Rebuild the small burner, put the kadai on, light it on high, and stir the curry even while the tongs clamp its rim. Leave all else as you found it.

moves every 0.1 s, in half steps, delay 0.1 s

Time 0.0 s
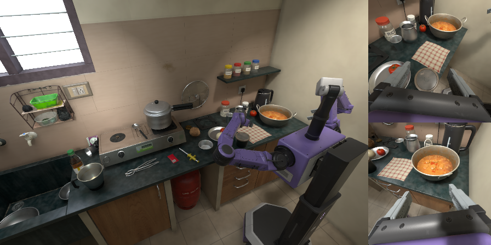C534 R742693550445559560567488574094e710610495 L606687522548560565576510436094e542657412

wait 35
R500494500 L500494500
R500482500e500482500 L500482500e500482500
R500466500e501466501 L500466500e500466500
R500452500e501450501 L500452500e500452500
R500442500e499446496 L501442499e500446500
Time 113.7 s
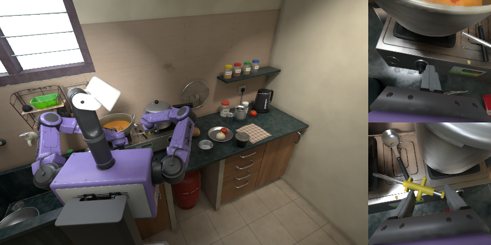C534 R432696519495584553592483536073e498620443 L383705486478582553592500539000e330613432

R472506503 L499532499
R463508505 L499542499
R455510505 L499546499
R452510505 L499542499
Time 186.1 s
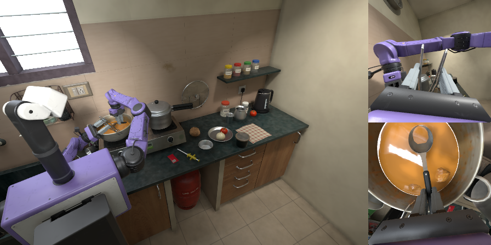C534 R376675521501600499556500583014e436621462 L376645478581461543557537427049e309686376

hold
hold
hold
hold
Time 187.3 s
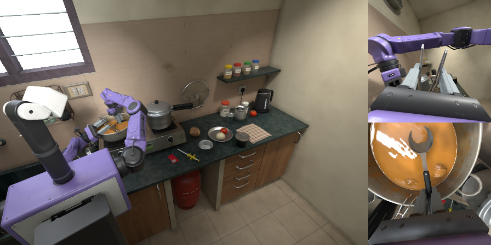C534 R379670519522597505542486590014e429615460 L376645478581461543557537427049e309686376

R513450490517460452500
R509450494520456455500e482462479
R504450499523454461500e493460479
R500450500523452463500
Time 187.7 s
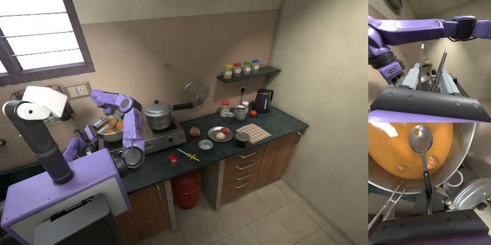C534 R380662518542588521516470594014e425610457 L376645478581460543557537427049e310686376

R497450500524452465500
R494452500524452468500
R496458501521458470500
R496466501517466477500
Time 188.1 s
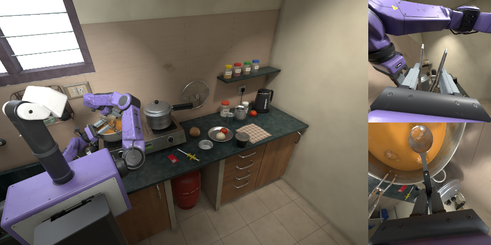C534 R380654518549573547481456588014e425602453 L376645478581460543557537427049e310686376

R497478500510480485500
R499488499506490492500
hold
hold
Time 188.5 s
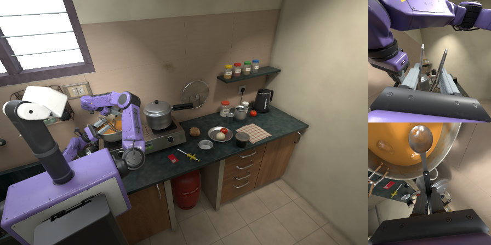C534 R379650518549565557467453582014e426599451 L376645478581460543557537427049e310686376

R500498500
hold
hold
hold
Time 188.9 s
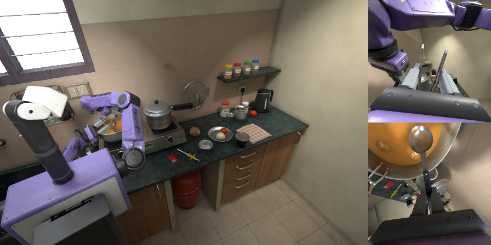C534 R379650519549565557467453582014e426599451 L376645478581461543557537427049e309686376

hold
hold
hold
hold
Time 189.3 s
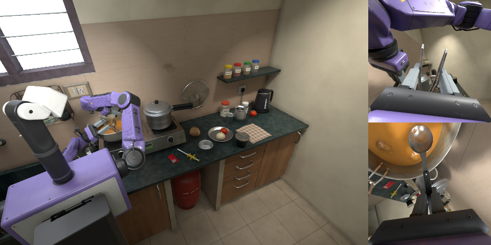C534 R379650519549565557467453582014e426599451 L376645478581461543557537427049e309686376

hold
hold
hold
hold
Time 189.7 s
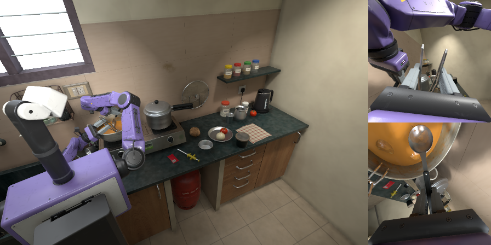C534 R379650519549565557467453582014e426599451 L376645478581461543557537427049e309686376

hold
hold
hold
hold
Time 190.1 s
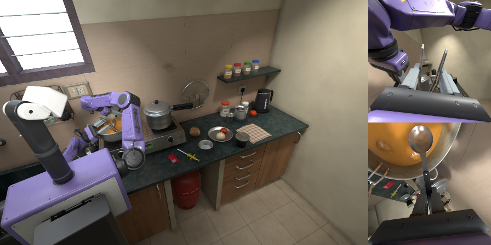C534 R379650519549565557467453582014e426599451 L376645478581461543557537427049e309686376

hold
hold
hold
hold
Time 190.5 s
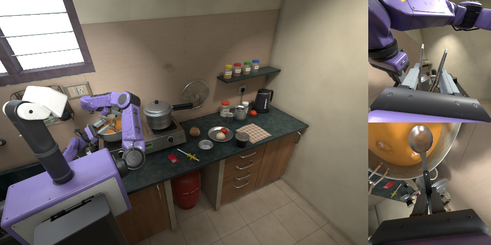C534 R379650519549565557467453582014e426599451 L376645478581461543557537427049e309686376

hold
hold
hold
hold
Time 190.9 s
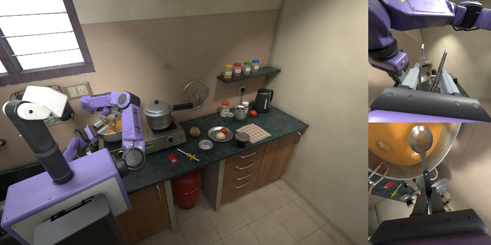C534 R379650519549565557467453582014e426599451 L376645478581461543557537427049e309686376

hold
hold
hold
hold
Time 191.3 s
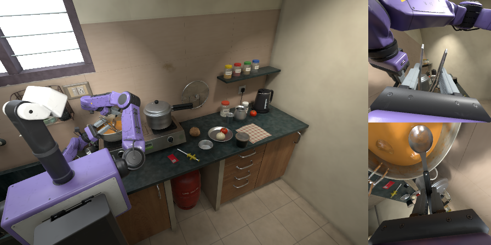C534 R379650519549565557467453582014e426599451 L376645478581461543557537427049e309686376

hold
hold
hold
hold
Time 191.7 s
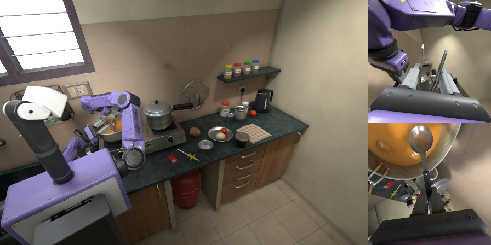C534 R379650519549565557467453582014e426599451 L376645478581461543557537427049e309686376

hold
hold
hold
hold
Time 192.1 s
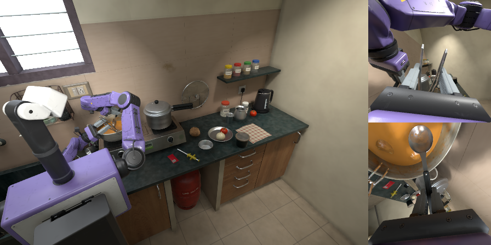C534 R379650519549565557467453582014e426599451 L376645478581461543557537427049e309686376

hold
hold
hold
hold
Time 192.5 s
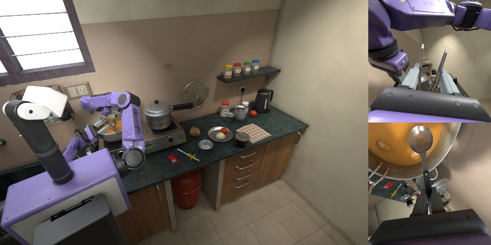C534 R379650519549565557467453582014e426599451 L376645478581461543557537427049e309686376

hold
hold
hold
hold
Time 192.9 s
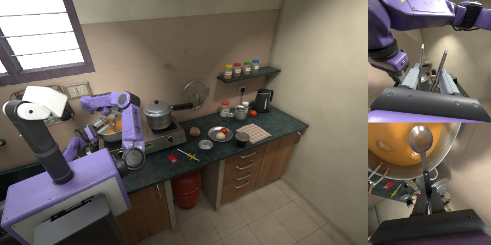C534 R379650519549565557467453582014e426599451 L376645478581461543557537427049e309686376

hold
hold
hold
hold
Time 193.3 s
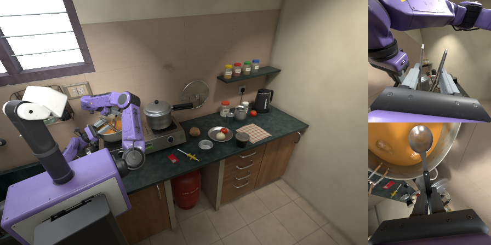C534 R379650519549565557467453582014e426599451 L376645478581461543557537427049e309686376

hold
hold
hold
hold
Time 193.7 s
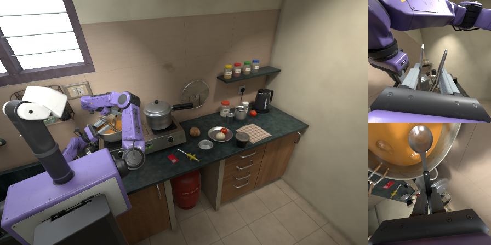C534 R379650519549565557467453582014e426599451 L376645478581461543557537427049e309686376

hold
hold
R501486499
R501472499
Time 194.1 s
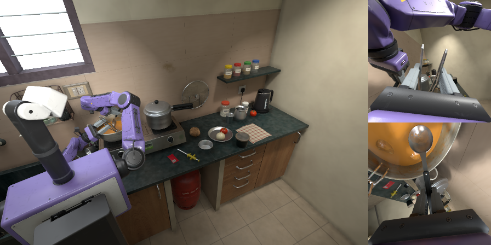C534 R379650519549565557467453582014e426599451 L376645478581461543557537427049e309686376

R503454497499500504500
R504448496497500508500
R511462494490502521500
R520490492483504534500
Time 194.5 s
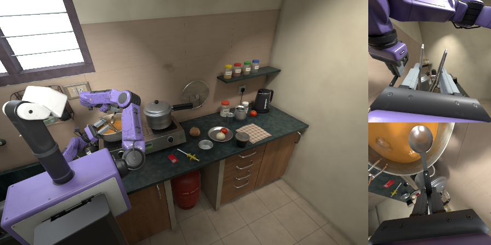C534 R380643518547568557468453582014e428596449 L376645478581460543557537426049e310686376

R531528486474508551500
R537552480471514562500
R541562473473520566500
R545556469474526568500
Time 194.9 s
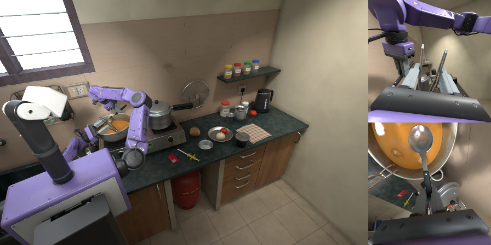C534 R385648516526586543486459590014e442599452 L376645478581460543557537426049e309686376

R550546468480530568500
R558536468483534568500
R568526469488540565500
R577518472491546562500
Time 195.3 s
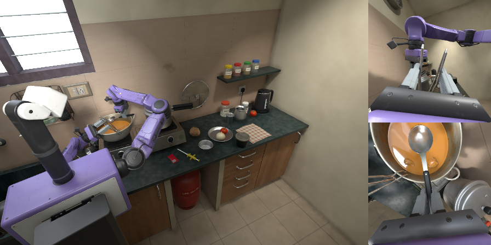C534 R394656511495595530518471594014e465613453 L376645478581461543557537426049e309686376

R589512474497550559500
R598510474500552557500
R609512471504554552500
R613520470504556547500
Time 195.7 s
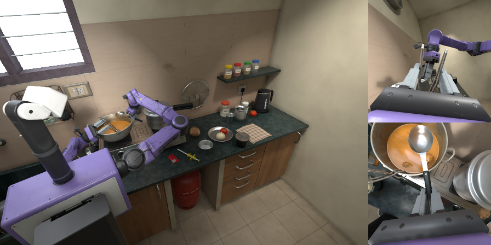C534 R410658506470589534554486583014e488632443 L376645478581461543557537427049e309686376

R609536471507552538500e557634390
R592552474507544530500
R565570481506530517500
R537582489503518509500
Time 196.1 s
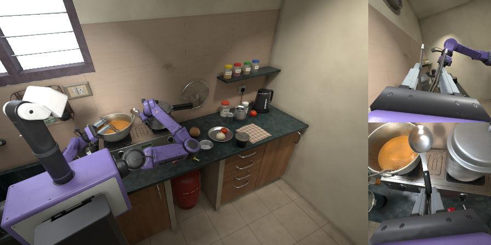C534 R428665502462579548578499563014e500656424 L376645478581461543557537427049e309686376

R514592494
R503596500
R496592510
R490586521
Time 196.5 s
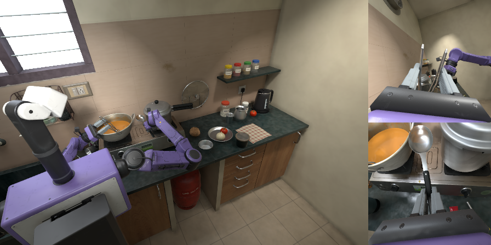C534 R431681501463578550581500559014e502665413 L376645478581461543557537427049e309686376

R481578535
R474570548
R470560558
R466554559
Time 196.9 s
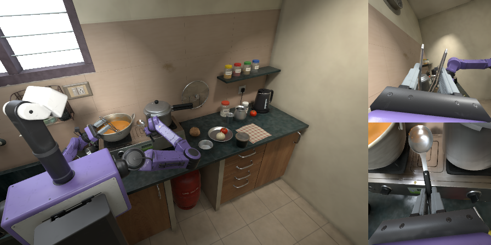C534 R427695508463578550581500559014e501666415 L376645478581461543557537427049e309686376

R461542558
R459532555
R457520553
R457516553
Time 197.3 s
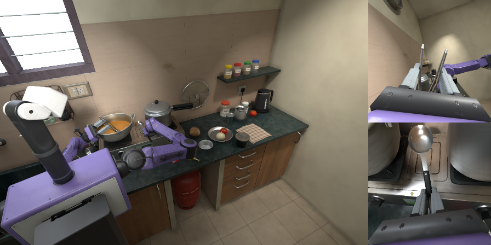C534 R420703518463579550581500559014e498659427 L376645478581461543557537427049e309686376

R460514551
R464514549e440354579
R471516539e436384563
R474520528e443432548
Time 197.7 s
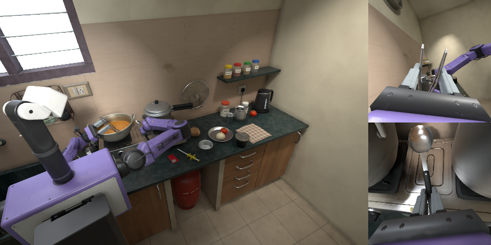C534 R413706526463578550581500559014e491638441 L376645478581461543557537427049e309686376

R483518517e469474525
R491516508e484492513
Re496502504
R501504501501500501521
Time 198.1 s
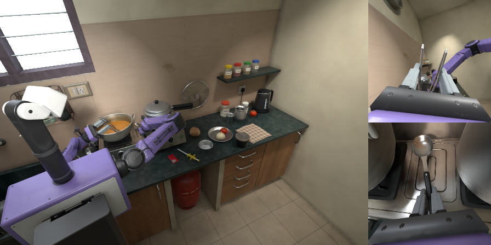C534 R411709529464579550581500559015e483630447 L376645478581461543557537427049e309686376

hold
hold
hold
hold
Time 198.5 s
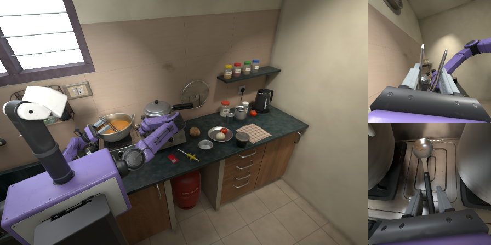C534 R411710529463579550581500559036e483630447 L376645478581461543557537426049e309686376

hold
hold
hold
R501488496
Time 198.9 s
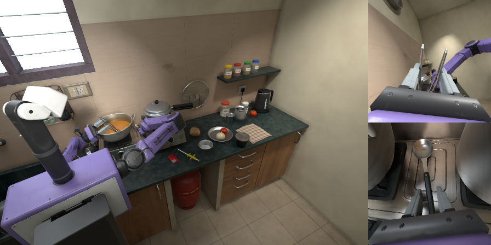C534 R411710529463578550581500559036e483630447 L376645478581461543557537427049e309686376

R506474492
R510452485
R511432477e547548459
R509414466497504500500
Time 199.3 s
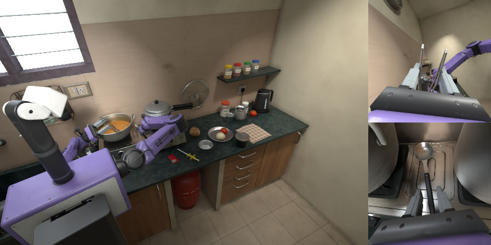C534 R412704528463578550581500559036e486631445 L376645478581461543557537426049e309686376

R505400456494510500500e540590458 Le499498501
R500388446493516501500e526566469
R500382438490520499500
R495378432489526500500
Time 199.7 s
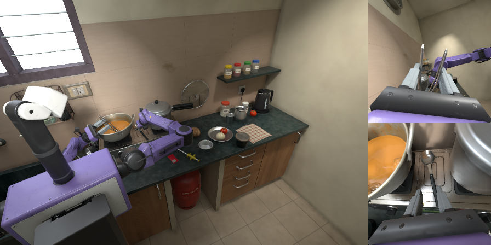C534 R412687520466579550584502554036e494645437 L376645478581461543557537427049e309686375

R489378429486528500496
R482380428484532501500
R478380426483534503496
R472382423482538504500e473418527
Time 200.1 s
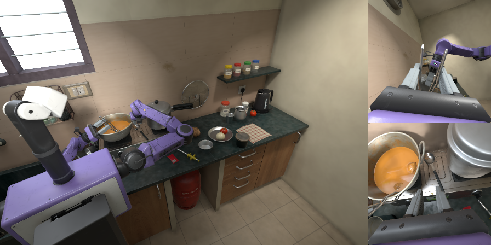C534 R411666508474583549592507538029e494643437 L376645478581461543557537427049e309686376

R468384422480542506496e469412525
R461386421479544507500
R457388422480546508500
R451390422479550510500
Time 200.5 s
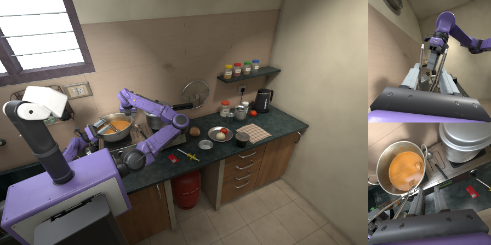C534 R405645495482588545598513513025e489629441 L376645478581461543557537427049e309686376

R447394420477554514500
R437400422477558517500
R428410425479562521497
R420428430479566524500
